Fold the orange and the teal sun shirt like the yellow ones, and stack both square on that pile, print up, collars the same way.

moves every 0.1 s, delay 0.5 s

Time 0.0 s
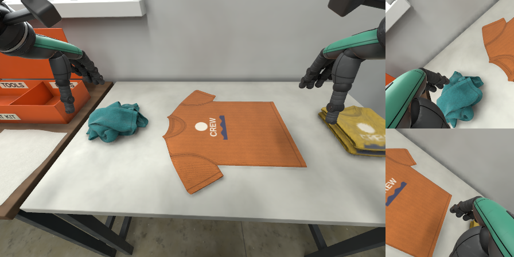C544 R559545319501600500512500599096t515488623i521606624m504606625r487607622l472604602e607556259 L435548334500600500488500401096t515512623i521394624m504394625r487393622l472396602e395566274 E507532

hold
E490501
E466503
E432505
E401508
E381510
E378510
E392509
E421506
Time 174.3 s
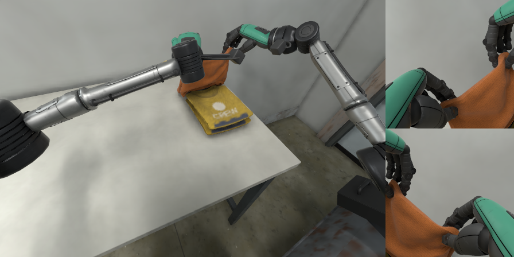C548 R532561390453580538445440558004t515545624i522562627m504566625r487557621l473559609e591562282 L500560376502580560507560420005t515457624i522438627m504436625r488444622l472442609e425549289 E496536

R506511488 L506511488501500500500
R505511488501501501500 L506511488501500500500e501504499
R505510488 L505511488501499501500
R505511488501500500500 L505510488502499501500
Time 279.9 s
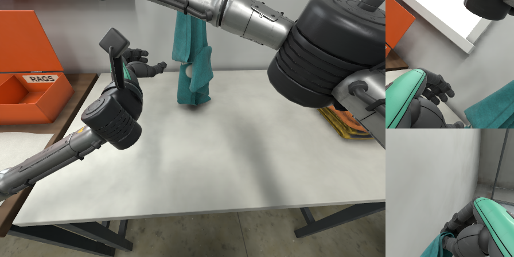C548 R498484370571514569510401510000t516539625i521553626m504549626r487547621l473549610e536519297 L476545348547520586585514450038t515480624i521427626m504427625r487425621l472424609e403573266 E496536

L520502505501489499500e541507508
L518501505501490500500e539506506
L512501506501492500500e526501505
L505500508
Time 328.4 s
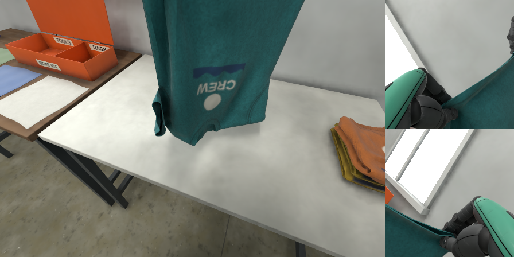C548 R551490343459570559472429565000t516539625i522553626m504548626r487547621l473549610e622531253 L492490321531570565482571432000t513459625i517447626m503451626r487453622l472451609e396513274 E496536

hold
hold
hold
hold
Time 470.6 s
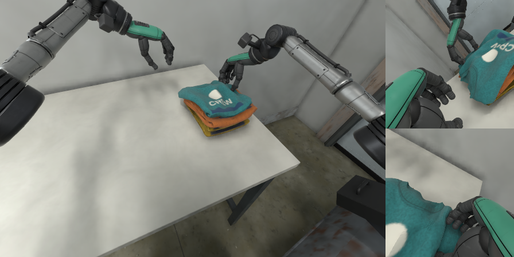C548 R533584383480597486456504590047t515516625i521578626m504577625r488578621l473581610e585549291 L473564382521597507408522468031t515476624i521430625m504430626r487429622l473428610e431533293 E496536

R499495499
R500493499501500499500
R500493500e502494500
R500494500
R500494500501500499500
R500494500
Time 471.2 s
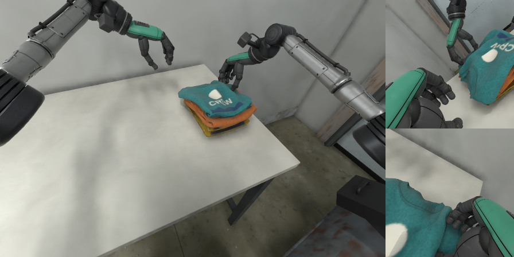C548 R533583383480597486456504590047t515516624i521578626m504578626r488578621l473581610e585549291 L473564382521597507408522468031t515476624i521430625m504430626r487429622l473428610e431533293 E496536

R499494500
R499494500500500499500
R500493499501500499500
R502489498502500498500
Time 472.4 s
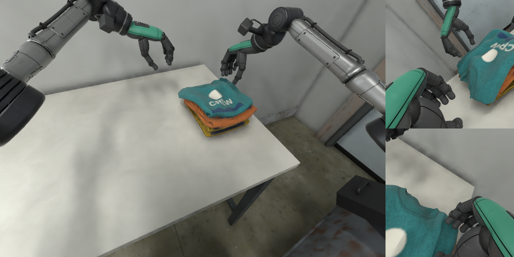C548 R534573382487599492457502590047t515516624i521578626m504578626r488578621l473581610e588544290 L473564383521597507408522468031t515476624i521430625m504430626r487429622l473428610e431533293 E496536

hold
hold
hold
hold
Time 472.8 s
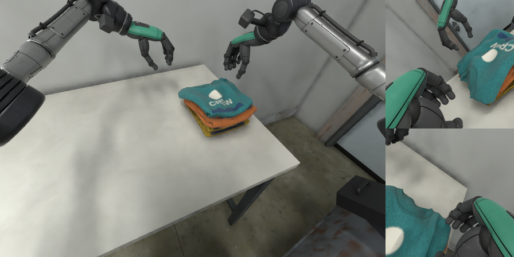C548 R536566380492600497459500591047t515516624i521578626m504578626r488578621l473581610e590542290 L473564383521597507408522468031t515476624i521430625m504430626r487429622l473428610e431533293 E496536

L505504496499499499500t500504500i500496500m500495500r500496500l500496500
L510508493498499498500
L512510492497499498500
L512510492497499498500
L513511492497498498500
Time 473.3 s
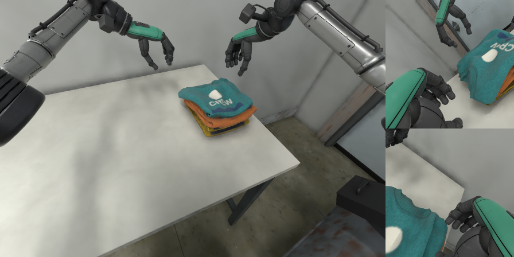C548 R536565380493600497459500591047t515516624i521578626m504578626r488578621l473581610e590541290 L473564383521597507408522468031t515476624i521430625m504430626r487429622l473428610e431533293 E496536

L512510492497498497500
L512510491496499497500e493508497
L512510491496499498500e495506498
L512511492497499498500
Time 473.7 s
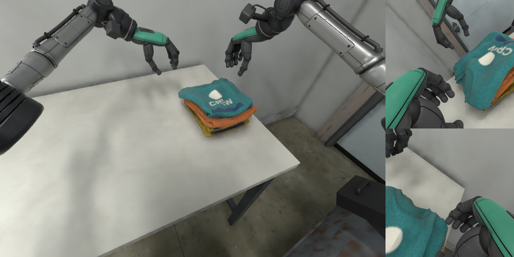C548 R536565380493600497459500591047t515516624i521578626m504578626r488578621l473581610e590541290 L478568379523597504409523466039t515480624i521426625m504426626r487426622l473424610e427539292 E496536

L512510492497499498500
L512510492497498498500
L511510492497498498500
L507509495
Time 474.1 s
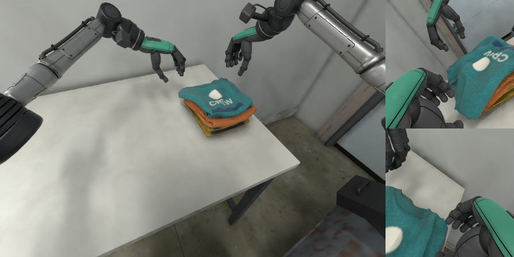C548 R536565380493600497459500591047t515516624i521578626m504578626r488578621l473581610e590541290 L484572375527596499411525462040t515480624i521426625m504426626r487426622l473424610e425542291 E496536

L504508498
L503507499
L502507498
L502507498
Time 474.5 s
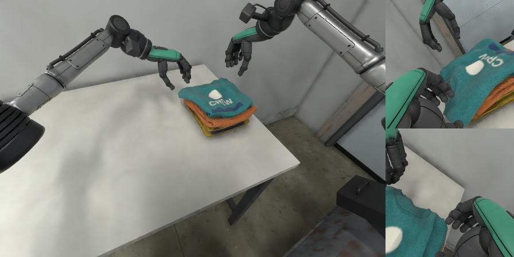C548 R536565380493600497459500591047t515516624i521578626m504578626r488578621l473581610e590541290 L489577372530595496412525459040t515480624i521426625m504426626r487426622l473424610e424547290 E496536

L501507499
L502507500
L502507499
L502507499
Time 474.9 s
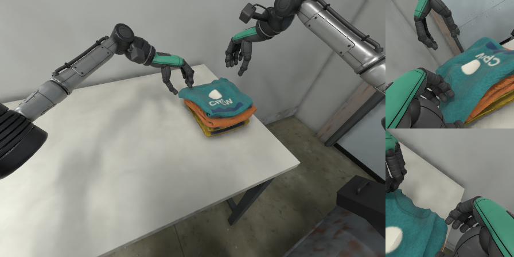C548 R536565380493600497459500591047t515516624i521578626m504578626r488578621l473581610e590541290 L490581371530595495412525459040t515480624i521426625m504426626r487426622l473424610e424549289 E496536

L502506499
L501504499
hold
hold
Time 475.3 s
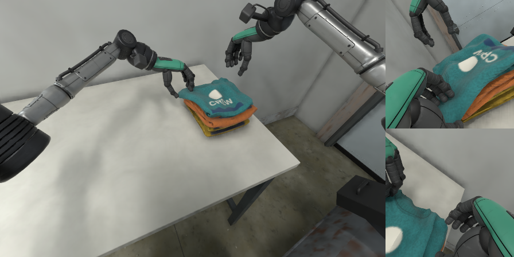C548 R536565380493600497459500591047t515516624i521578626m504578626r488578621l473581610e590541290 L491584371530595495412526459040t515480624i521426625m504426626r487426622l473424610e424550289 E496536

hold
hold
hold
L502499500500501500500
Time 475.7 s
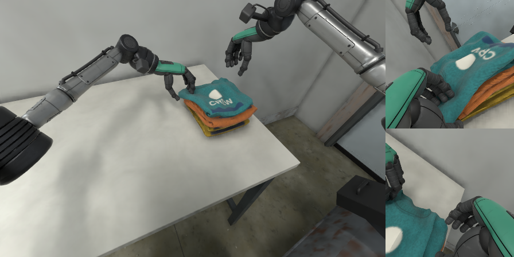C548 R536565380493600497459500591047t515516624i521578626m504578626r488578621l473581610e590541290 L492586371530595495412526459039t515480624i521426625m504426626r487426622l473424610e424551289 E496536

L503499501
L504499501500501500500
L503500501500501500500
L504499501500501500500
L504499502500501500500
L503499502500501500500
L503499501500502500500
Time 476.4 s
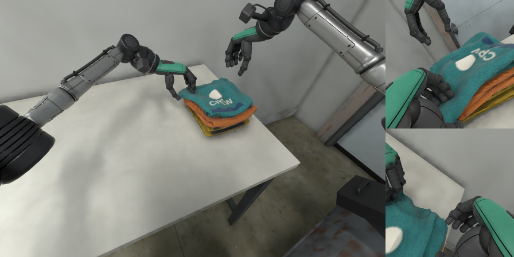C548 R536565380493600497459500591047t515516624i521578626m504578626r488578621l473581610e590541290 L493586371530595495412526460039t515480624i521426625m504426626r487426622l473424610e426551289 E496536

L504499501
L504499501500501501500
L504499501500501501500
L503499501
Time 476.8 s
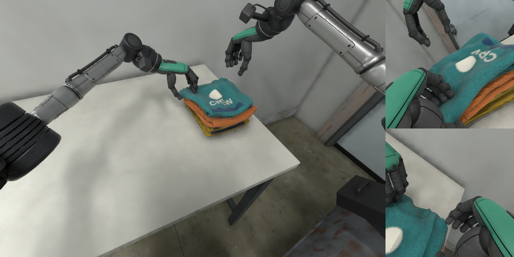C548 R536565380493600497459500591047t515516624i521578626m504578626r488578621l473581610e590541290 L494585372530595494411526461039t515480624i521426625m504426626r487426622l473424610e429550290 E496536

hold
hold
L500500500
hold
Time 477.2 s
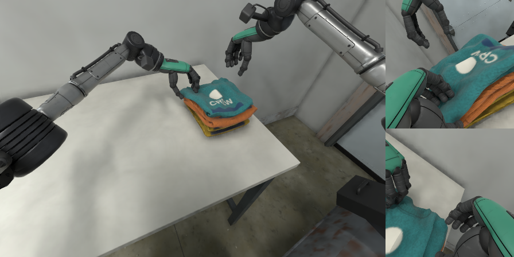C548 R536565380493600497459500591047t515516624i521578626m504578626r488578621l473581610e590541290 L496585372529595494410525463040t515480624i521426625m504426626r487426622l473424610e432548291 E496536

hold
L502499500499501500500
L503499501
L504498501500501500500
L503499501500501501500
L503499501500502501500
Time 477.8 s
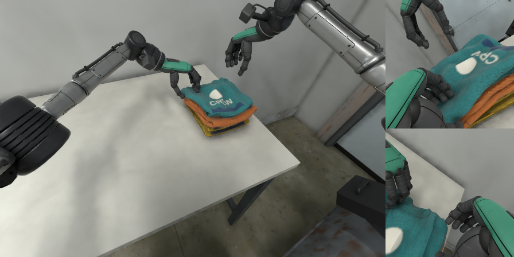C548 R536565380493600497459500591047t515516624i521578626m504578626r488578621l473581610e590541290 L496585373529595494410525463040t515480624i521426625m504426626r487426622l473424610e433548291 E496536

L504499501
L504499501
L503499501500501500500
L502498501
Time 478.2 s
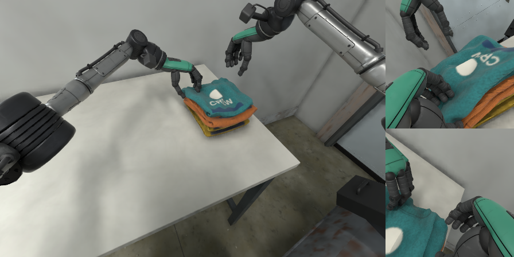C548 R536565380493600497459500591047t515516624i521578626m504578626r488578621l473581610e590541290 L497585373528596492410524465040t515480624i521426625m504426626r487426622l473424610e436546292 E496536

L504498501500501501500
L504499501500501501500
L503499502
L503499502500501500500
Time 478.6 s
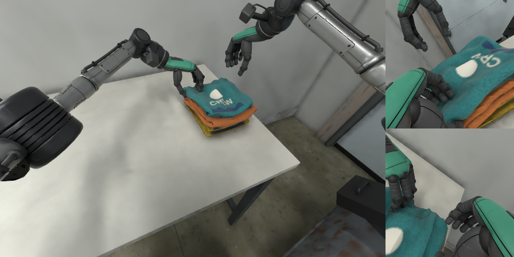C548 R536565380493600497459500591047t515516624i521578626m504578626r488578621l473581610e590541290 L499585374528596492409524466040t515480624i521426625m504426626r487426622l473424610e440544293 E496536

L503499501e530483501
L502499500500501501500e523485499
hold
hold
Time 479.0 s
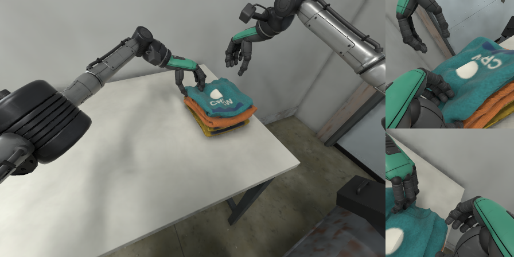C548 R536565380493600497459500591047t515516624i521578626m504578626r488578621l473581610e590541290 L500584374527596491408523467040t515480624i521426625m504426626r487426622l473424610e445542293 E496536

hold
hold
L500498501501499497500e481515501
L498496499502499495500
